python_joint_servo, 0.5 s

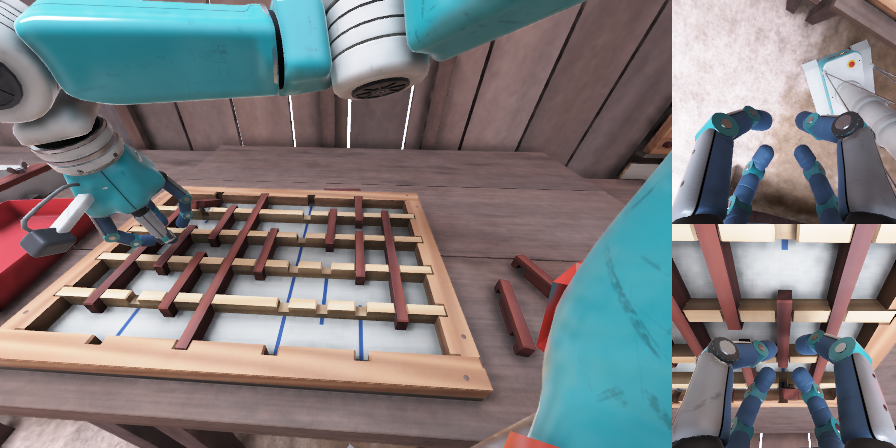R joints 65 17 -65 78 50 -97 69, 499 -69 61, 21 -20 -96, 98 1 21, 24, tips 0 -18 121, 22 0 123, 0 19 123, -20 0 123. L joints 81 79 -73 120 -80 85 -7, 389 303 226, -1 0 -100, 41 -91 0, 31, tips 0 22 123, 22 0 123, 0 -22 123, -22 0 123. Torso joints 492. Base. Head -43 38. Camera 140 -59 278, 58 -54 -61, -68 -73 0
right.servo_j([1.141, 0.294, -1.137, 1.368, 0.865, -1.697, 1.210])
right.gripper.move(0.024)
right.move_thumb(0.000, -0.018, 0.121)
right.move_index(0.022, 0.000, 0.123)
right.move_middle(0.000, 0.019, 0.123)
right.move_ring(-0.020, 0.000, 0.123)
left.servo_j([1.406, 1.375, -1.270, 2.099, -1.404, 1.486, -0.130])
left.gripper.move(0.031)
left.move_thumb(0.000, 0.022, 0.123)
left.move_index(0.022, 0.000, 0.123)
left.move_middle(0.000, -0.022, 0.123)
left.move_ring(-0.022, 0.000, 0.123)
torso.move(0.492)
base.move(0.000, 0.000, 0.000)
head.move(-0.752, 0.658)

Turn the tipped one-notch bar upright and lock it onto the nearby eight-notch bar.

right.servo_j([1.179, 0.314, -1.132, 1.400, 0.908, -1.726, 1.225])
right.gripper.move(0.033)
right.move_thumb(0.000, -0.026, 0.125)
right.move_index(0.028, 0.000, 0.125)
right.move_middle(0.000, 0.026, 0.125)
right.move_ring(-0.028, 0.000, 0.125)
left.move_thumb(0.000, 0.023, 0.123)
left.move_index(0.023, 0.000, 0.123)
